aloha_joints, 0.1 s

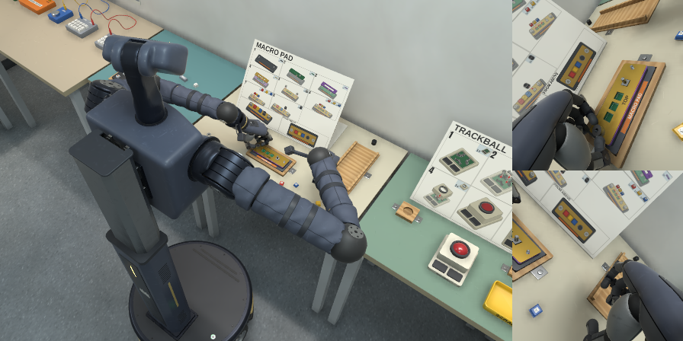R joints 22 76 -42 127 43 -53 43, 443 -296 72, 0 0 -100, 97 22 0, 32, tips 15 14 108, 16 79 109, 6 43 74, -10 40 66, -21 39 59. L joints 54 25 -84 110 28 -67 52, 452 -30 20, -1 0 -100, -82 58 1, 9, tips 17 -30 106, 18 -64 108, 6 -44 74, -10 -40 65, -21 -39 60. Torso joints 697. Base. Camera -413 -671 1236, 50 37 -78, 59 -80 -1
[0.935, 0.439, -1.459, 1.917, 0.486, -1.176, 0.913, 0.09, 0.017, -0.030, 0.106, 0.018, -0.064, 0.108, 0.006, -0.044, 0.074, -0.010, -0.040, 0.065, -0.021, -0.039, 0.060, 0.380, 1.324, -0.741, 2.210, 0.754, -0.919, 0.745, 0.33, 0.015, 0.014, 0.108, 0.016, 0.079, 0.109, 0.006, 0.043, 0.074, -0.010, 0.040, 0.066, -0.021, 0.039, 0.059, 0.697, 0.000, 0.000, 0.000]

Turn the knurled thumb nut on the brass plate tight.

[0.829, 0.309, -1.399, 1.908, 0.248, -1.546, 1.294, 0.09, 0.018, -0.030, 0.106, 0.018, -0.064, 0.108, 0.006, -0.044, 0.074, -0.010, -0.040, 0.066, -0.021, -0.039, 0.060, 0.379, 1.324, -0.741, 2.210, 0.754, -0.918, 0.745, 0.33, 0.015, 0.015, 0.108, 0.016, 0.079, 0.109, 0.006, 0.043, 0.074, -0.010, 0.040, 0.066, -0.021, 0.039, 0.059, 0.697, 0.000, 0.000, 0.000]
